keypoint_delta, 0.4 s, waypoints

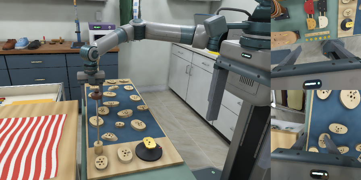R -205 451 853, 0 100 0, 96 0 26, 72. L 197 211 290, 0 100 0, -27 0 96, 128. Base. Camera 509, 1 40 92, 100 -3 0

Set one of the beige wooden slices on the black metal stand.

R527488492499501500499501500 L500500500 B500500500
